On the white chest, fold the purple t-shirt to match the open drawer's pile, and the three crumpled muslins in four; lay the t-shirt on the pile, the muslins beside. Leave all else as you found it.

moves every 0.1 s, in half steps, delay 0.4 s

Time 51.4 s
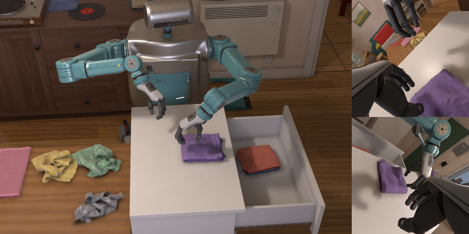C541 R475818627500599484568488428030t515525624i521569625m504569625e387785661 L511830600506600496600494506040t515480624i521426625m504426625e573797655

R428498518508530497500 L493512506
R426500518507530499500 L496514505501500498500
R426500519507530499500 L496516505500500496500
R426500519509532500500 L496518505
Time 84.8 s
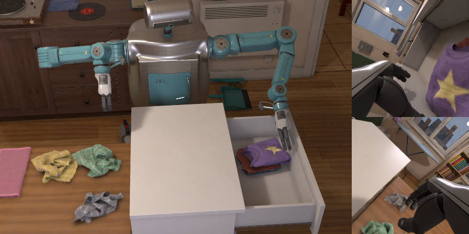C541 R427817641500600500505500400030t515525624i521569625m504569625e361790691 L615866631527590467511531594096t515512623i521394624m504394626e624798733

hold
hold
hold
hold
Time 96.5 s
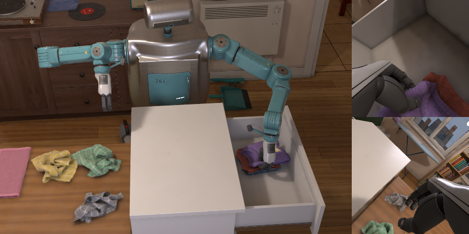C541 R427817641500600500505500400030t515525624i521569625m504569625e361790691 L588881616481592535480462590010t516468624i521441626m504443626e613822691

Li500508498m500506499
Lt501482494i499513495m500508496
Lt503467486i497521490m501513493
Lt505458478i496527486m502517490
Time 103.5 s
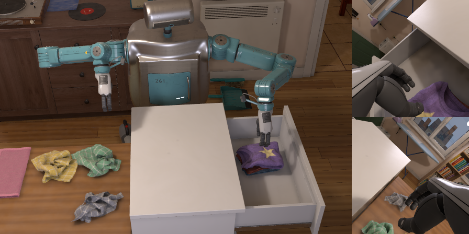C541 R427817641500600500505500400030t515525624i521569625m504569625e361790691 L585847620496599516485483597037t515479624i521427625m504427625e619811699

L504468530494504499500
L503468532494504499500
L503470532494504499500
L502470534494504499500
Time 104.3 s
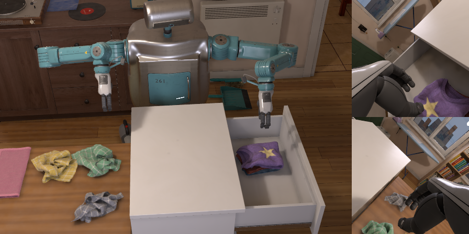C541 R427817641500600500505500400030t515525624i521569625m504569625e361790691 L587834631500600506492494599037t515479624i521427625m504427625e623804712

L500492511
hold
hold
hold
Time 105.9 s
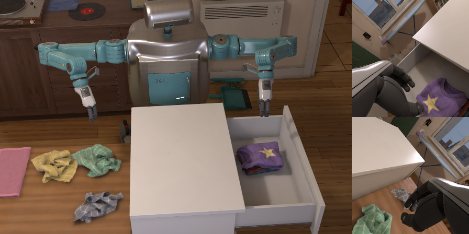C541 R406835643500600500540500408011t516537622i521561624m504564624e353802718 L587827640500600500496500600037t515479624i521427625m504427625e624800723

R456564511499466502500
R459564513499466502500e499510508
R462566516500466500500
R464566517498466499500
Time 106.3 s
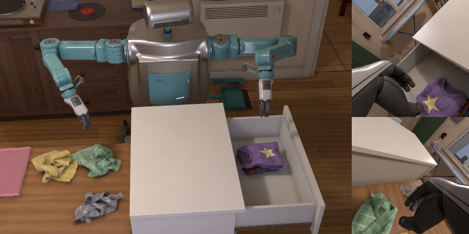C541 R396848645501600501561500421024t515527624i522566625m504566625e353804728 L587827640500600500496500600037t515479624i521427625m504427625e624800723

R465568519498466499500
R467570520498466499500
R472574518500466500500
R478576514500468500500
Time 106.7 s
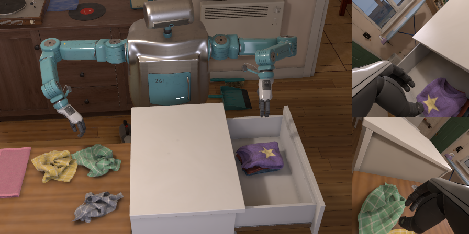C541 R388859647501600500576500435024t515527624i522566625m504566625e354806730 L587827640500600500496500600037t515479624i521427625m504427625e624800723

R487578510499476502500
R494578504497486501500
R497568501
R498552499
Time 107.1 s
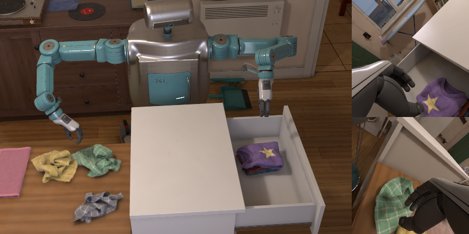C541 R381874651502600500590498455024t515527624i522566625m504566625e353806727 L587827640500600500496500600037t515479624i521427625m504427625e624800723

R498528499
R499510502
hold
hold
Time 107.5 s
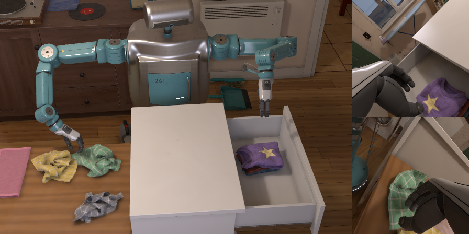C541 R379892653502600499594498466024t515527624i522566625m504566625e353807719 L587827640500600500496500600037t515479624i521427625m504427625e624800723

hold
R500506500
R500514500
R500518500
R502518501
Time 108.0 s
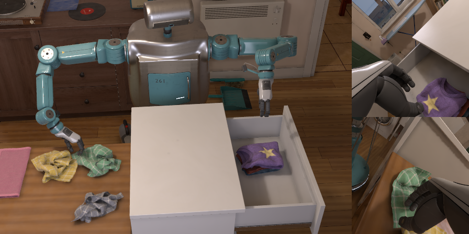C541 R379894653502600499594498466024t515527624i522566625m504566625e353807717 L587827640500600500496500600037t515479624i521427625m504427625e624800723

R501520503
R499518502
R500510500
hold
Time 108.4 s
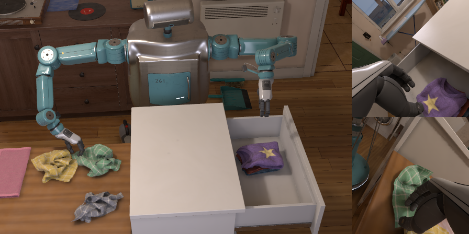C541 R379896653502600499594498466024t515527624i522566625m504566625e353807715 L587827640500600500496500600037t515479624i521427625m504427625e624800723

hold
hold
hold
R503506499t500505500i500496500m500495500
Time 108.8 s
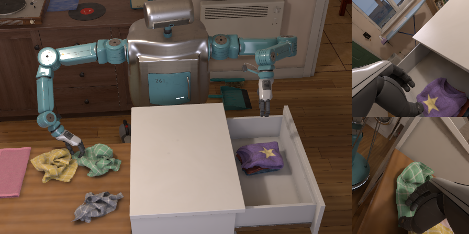C541 R379899653501600499594498466024t515527624i522566625m504566625e354807713 L588827640500600500496500600037t515479624i521427625m504427625e624800723

R505506498
R508506497i500496500m500495500
R510506498t500506500i500496500m500495500
R510506498i500496500m500495500
R510506498t500506500i500496500m500495500
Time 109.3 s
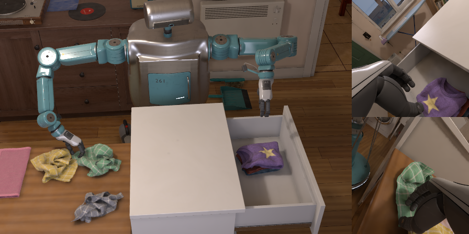C541 R380899653501600499594499466024t515527624i522566625m504565625e354807713 L588827640500600500496500600037t515479624i521427625m504427625e624800723

R510506498t500507499i500495500m500495500
R509508500t500508499i500495500m500495500
Rt500508499i500495500m500495500
Ri500495500m500495500
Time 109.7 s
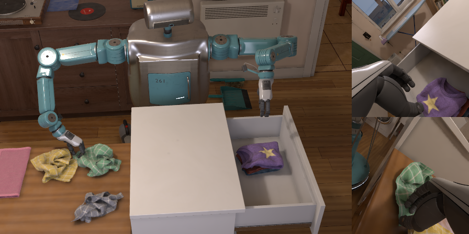C541 R381899652501600499594499466015t515529625i522560625m504559625e354807713 L588827640500600500496500600037t515479624i521427625m504427625e624800723

Rt500507500i500495500m500495500
Rt500507500i499495500m500495500
Rt500507500i499494499
Rt501509499
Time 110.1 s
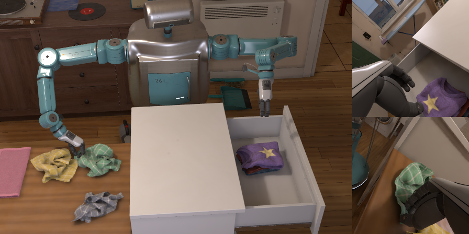C541 R382899652501600499594499466005t515533625i522555625m504553625e354807713 L588827640500600500496500600037t515479624i521427625m504427625e624800723

R502508501t501511497i500494498m500497498
Rt503524490i498486494m501493495 L498500499
Rt505535482i497479489m501489493
Rt506536480i496477487m501489493
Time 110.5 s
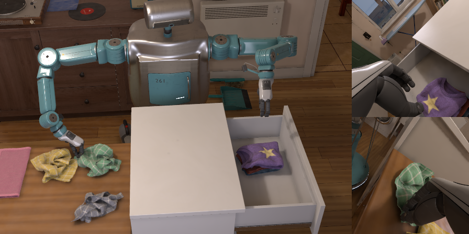C541 R382899652501600499594499466000t514537626i521551626m504548626e354807713 L588827640500600500496500600037t515479624i521427625m504427625e624800723

Ri495478488
hold
Rt506532482
hold
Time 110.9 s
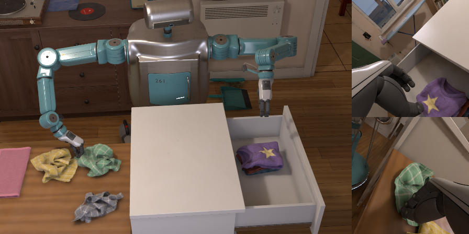C541 R382899652501600499594499466000t514543624i523547625m505545624e354807712 L587827640500600500496500600037t515479624i521427625m504427625e624801723

hold
R503494497
R508478497501504498500
R516458494499506497500
R520442494499508497500
R521434492499510497500
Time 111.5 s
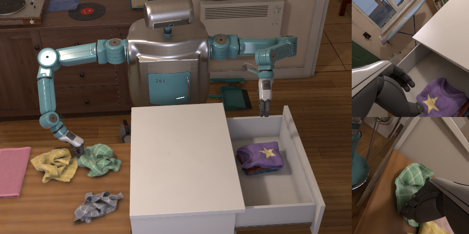C541 R383899652501600499594498466000t513546623i522546624m504545624e354807712 L587827640500600500496500600037t515479624i521427625m504427625e624800723

R522434490499510497500
R522434490498512495500t502497501i500504501m500505501
R522434490498512495500
R523434493498514495500t502497501
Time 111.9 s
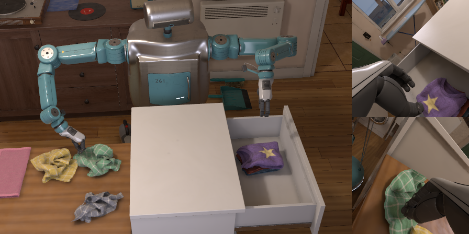C541 R386890651503600499592497462000t513546623i522546624m504545624e353807717 L587827640500600500496500600037t515479624i521427625m504427625e624800723

R524434491496514494500t503518492i498487494m501496497
R522434490496516494500
R522436490496516494500t502511495i498491496m500498499e500502524
R524436491496516494500t501503499i498497499m499500501e502504521
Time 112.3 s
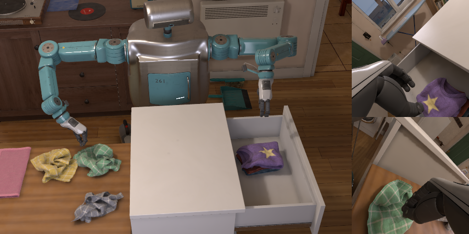C541 R391876649505600497589494454000t514544624i522551626m504549625e353806723 L587827640500600500496500600037t515479624i521427625m504427625e624800723

R524434491496514494500t500498500i498499500m499502501e501504512
R524436491496514494500i499499500
R523436488494516493500t500499499i500498499
R523436488494516493500
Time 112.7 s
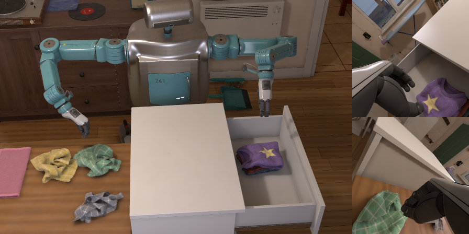C541 R396862646509599493582489444000t514547623i523550625m504549624e353805728 L587827640500600500496500600037t515479624i521427625m504427625e624800723

R522434490496516494500m499501501
R521446492498512495500
R516460494498510495500
R508478497
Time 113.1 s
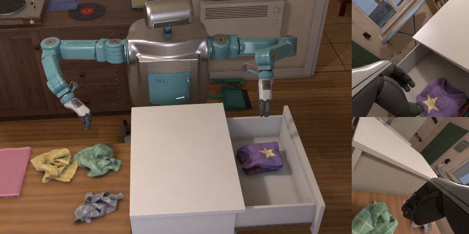C541 R401848644512599489575483436000t514544623i522551626m504549625e354805731 L587827640500600500496500600037t515479624i521427625m504427625e624800723

R503492499
hold
hold
R492512503501498503500
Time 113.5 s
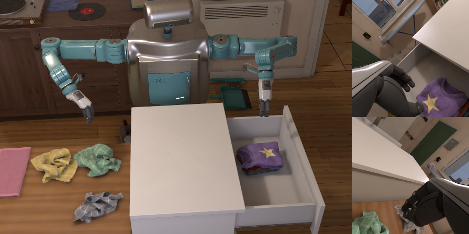C541 R404838643514598486569480431000t513544622i523551625m503550625e354805730 L587827640500600500496500600037t515479624i521427625m504427625e624800723

R482526505501494503500t500496501i500503501m500503500
R474544508503492503500t500485501i500514502m499513501
R466556511505490504500t500477501i501520502m500520501
R466562511504488506500t501479501i500520501m501519500
R466562511504488506500t501487500i499513499e500508500
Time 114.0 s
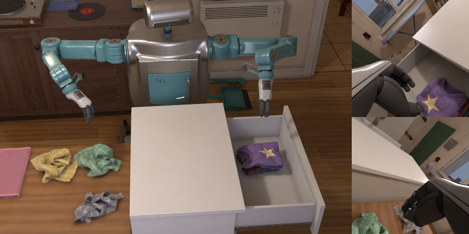C541 R404838643514598486569480430000t513544622i523551625m503550626e354805730 L587827640500600500496500600037t515479624i521427625m504427625e624800723

R469562510504488506500t501495500i499506498e500508496
R472564509504488506500i499501499e500504491
R476566509506488507500e498500486
R477566507506488507500t500501501e497502481
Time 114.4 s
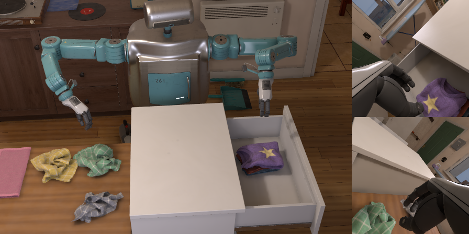C541 R398849645512599489574484435030t514524624i523569627m503568626e354805732 L587827640500600500496500600037t515479624i521427625m504427625e624800723

R480564506504488506500t501501501m501500500
R482564505504488506500i499499499
R484566506504488506500
R485566504502490505500
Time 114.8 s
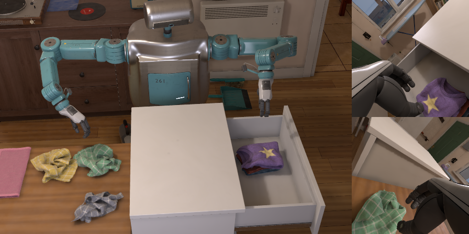C541 R392860647509599493580488441040t514519624i522574626m503573626e354806731 L587827640500600500496500600037t515479624i521427625m504427625e624801723

R487568505502490505500
R488568503503490503500
R492570503501490503500
R495568502501492503500
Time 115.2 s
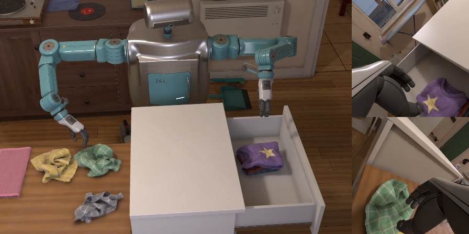C541 R388876649505600497586494449038t515520625i521573625m504573626e353806726 L587827640500600500496500600037t515479624i521427625m504427625e624801723

R497556501
R500540500
R500520500
R500506500
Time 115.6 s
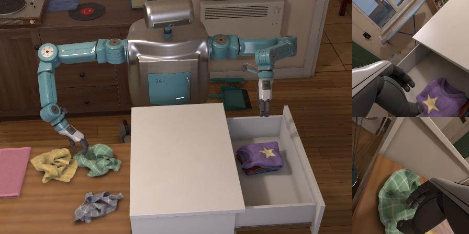C541 R385891649503600499589497455038t515520625i521573625m504573626e353807718 L587827640500600500496500600037t515479624i521427625m504427625e624801723

Rt500501500
hold
hold
Rt500505500i500496501m500494500
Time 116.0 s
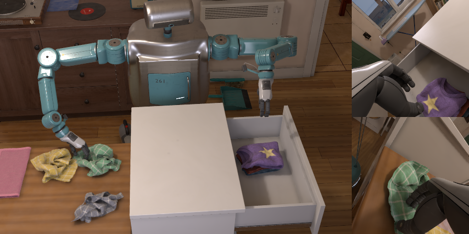C541 R385899649502600499590498457039t515519625i521573625m504573626e354808712 L587827640500600500496500600037t515479624i521427625m504427625e624801723

R500506500
Ri500495500m500494500
Rt499500500i500493500m500494500
Ri500493500m500494500
